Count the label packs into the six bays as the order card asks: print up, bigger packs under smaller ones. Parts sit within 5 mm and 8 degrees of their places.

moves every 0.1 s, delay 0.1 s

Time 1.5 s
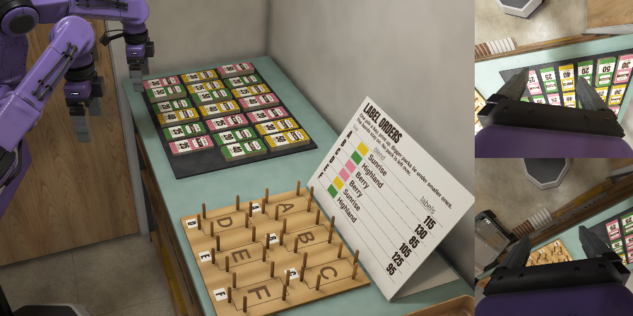C538 R419673490500600500502500600094e398636411 L430700588500600500502500600094e375620529

hold
L500501499
L498507496499499502500e500499503
L495517490499498505500e500499506
L490529482498497509500e500497512
L485541473498496513500e500497516
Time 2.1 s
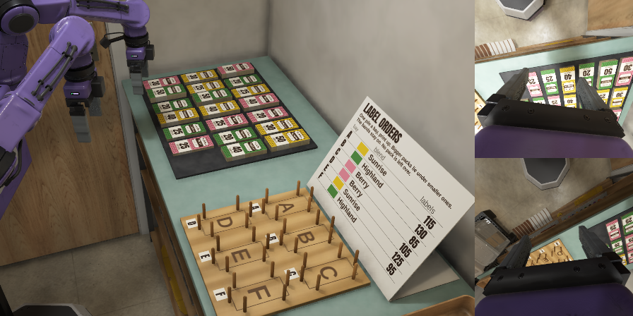C538 R419674490500600500502500600094e398636411 L430702586497600499501501600094e375620530

L481548464499497515500e500496521
L477553454500498516500e500495525
L475552446502501515500e498495529
L474548438504504513500e497495532
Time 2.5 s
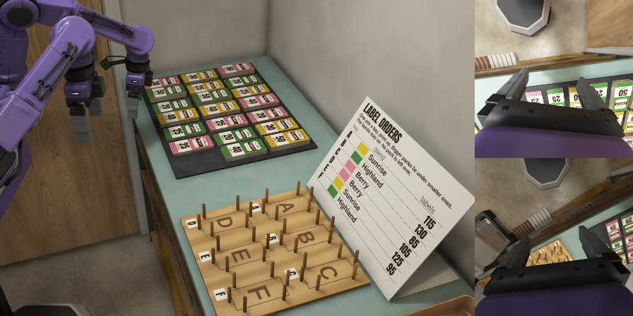C538 R419673490500600500502500600094e398636411 L423720572478598498497501600094e375618538

L474542433505507509500e496496534
L476533429504510503500e494497535
L478525428503512497500e493497535
L481515427500513491500e491498535
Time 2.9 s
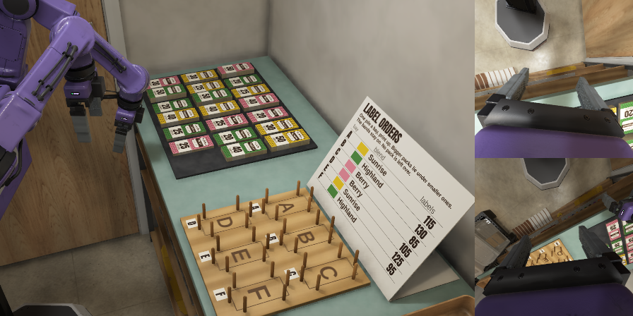C538 R419674490500600500502500600094e398636411 L416732553471596505505496600094e375617546

L484507429498514487500e490499533
L486500433495513485500e490500532
L488495440493511485500e491501528
L489492448492509486500e492502525
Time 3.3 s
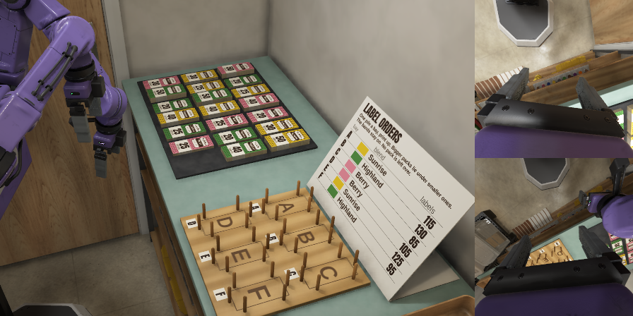C538 R419674490500600500502500600094e398636411 L410734531485599508519495598094e372617555

L491491459493507488500e494502520
L493493471494505491500e496502515
L496495483496503495500e498501510
hold
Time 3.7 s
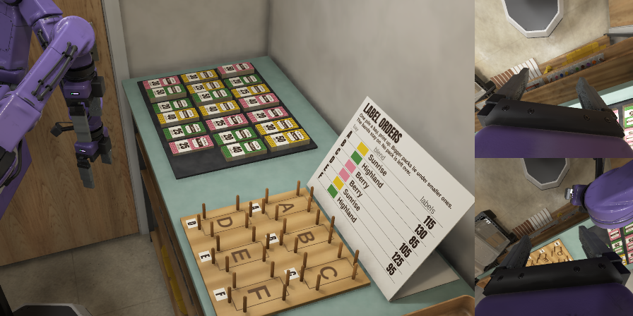C538 R419673490500600500502500600094e398636411 L407731517500600501527499596094e369617562

R500500500
hold
hold
B500500502
B500500509
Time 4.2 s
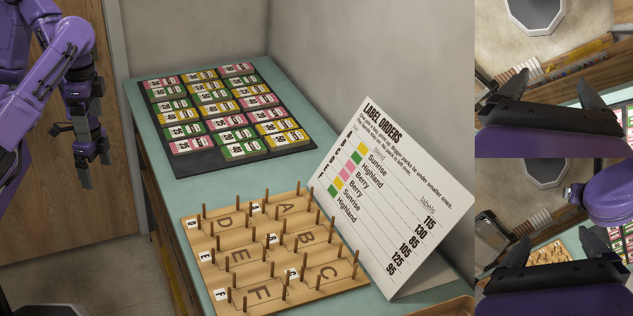C538 R419674490500600500502500600094e398636411 L407731517500600500527500596094e369617563

B500500520
B500500532
B500500542
R500500502 B500500552
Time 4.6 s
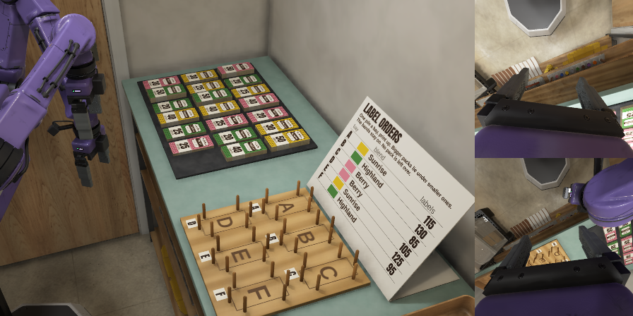C538 R418673495500600500496500600094e403636416 L405731521500600500522500598094e363617566

L499500501 B500500561
B500500569
R499500501 L499500501 B500500575
B500500581
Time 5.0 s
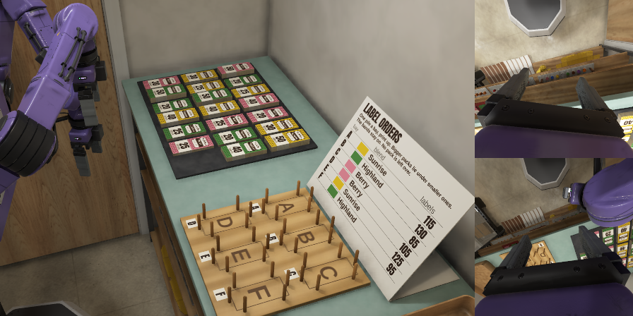C538 R416674508500600500481500598094e412636427 L399731532500600500507500600094e353617570

B500500585
B500500588
B500500588
B500500588
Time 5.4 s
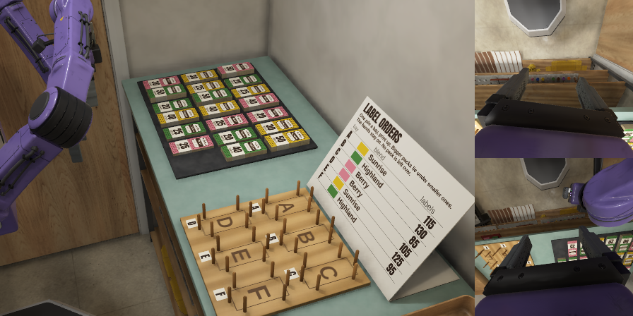C538 R408674528500600500460500591094e423636447 L387731547500600500484500599094e333617573

B500500587
B500500584
B500500579
B500500573
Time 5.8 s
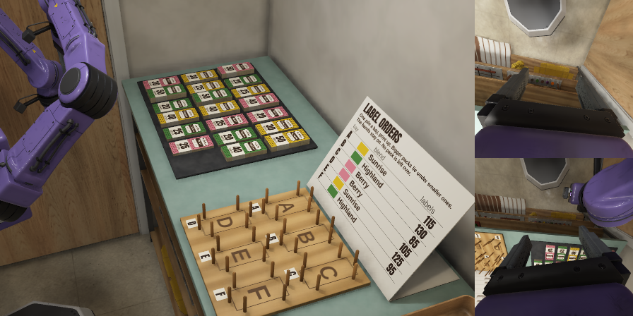C538 R396674545500600500439500579094e429636470 L370731559500600500461500592094e312617571

B500500566
B500500557
B500500548
R501500499 B500500538
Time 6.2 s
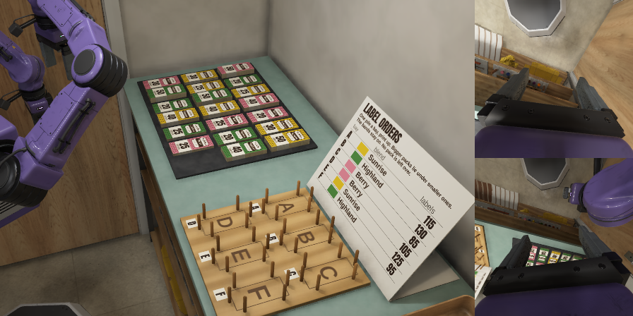C538 R382674558500600500424500565094e430636493 L355731566500600500443500582094e294617565

B500500528
L501500500 B500500516
R502500499 B502500507
B509500507
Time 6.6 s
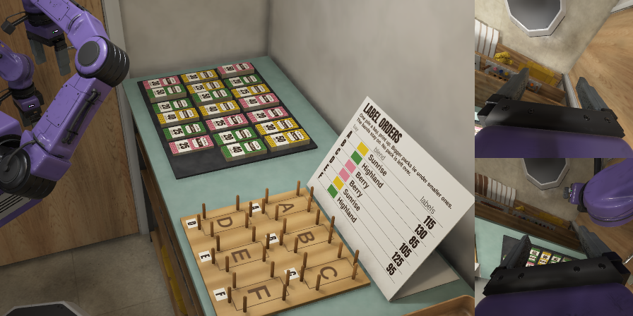C538 R377674561500600500420500560094e430636498 L349731567500600500438500578094e290617563

B521500514
B535501524
R501501505 B548501532
B558502539
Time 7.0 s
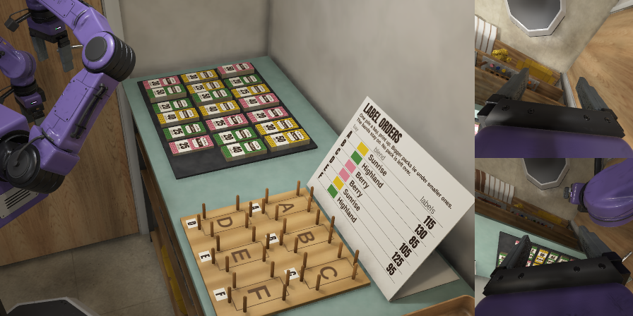C538 R379673570500600500417500556094e436636514 L351731575500600500434500575094e292617571

B565502544
B568503548
R499500500 B570503548
B568503548
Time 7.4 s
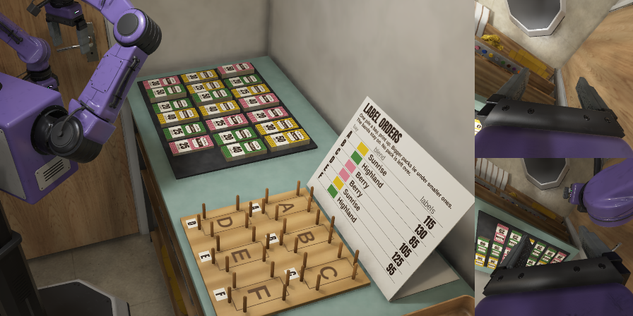C538 R383673598500600500411500546094e446636549 L354731599500600500426500567094e296617588

L499500500 B564503543
B557502539
B547502531
B535501524
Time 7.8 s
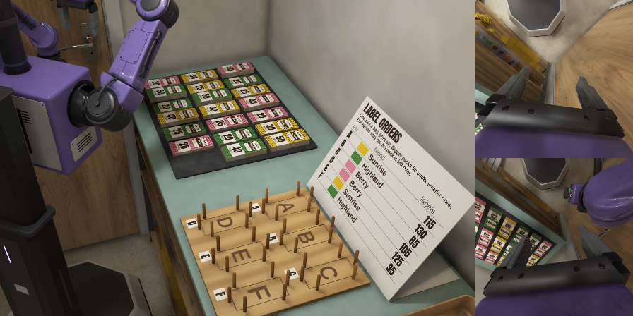C538 R383674622500600499407500536094e450636575 L354732620500600500419500559094e297617600

B522501515
L500499497
hold
hold
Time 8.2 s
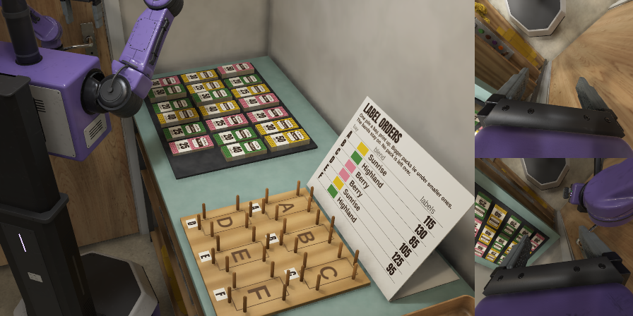C538 R382674633500600499405500531094e452636589 L353732630500600500416500555094e298617606

hold
L500500501
hold
hold
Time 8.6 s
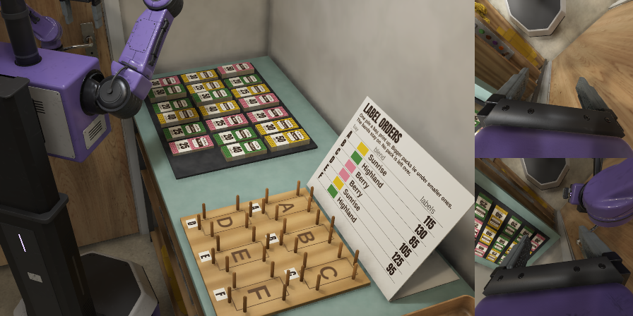C538 R382673632500600500405500531094e452636588 L353731629500600500416500555094e298617606

hold
hold
hold
R500501503501500500500
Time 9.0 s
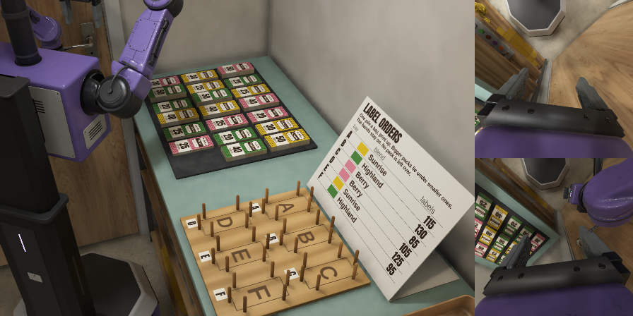C538 R382673632500600500405500531094e452636588 L353731629500600500416500555094e298617606

R500502506502501501500
R501503510504502501500
R501504515506503502500e503501499
R501505520509504503500e504501498
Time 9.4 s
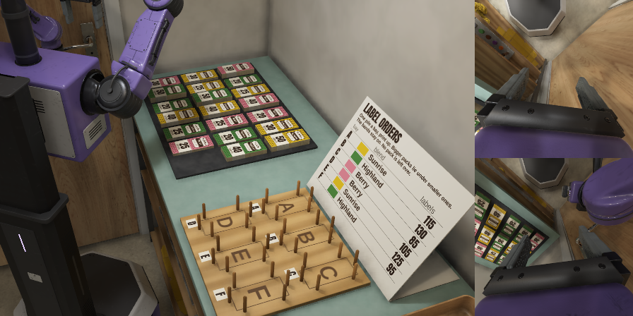C538 R382674634499600502405498532094e452637589 L353731629500600500416500555094e298617606

R501505525510504504500e505501498
R500505528512505505500e506502498
R500505532513506507500e507503499
R500506536515507508500e509504498
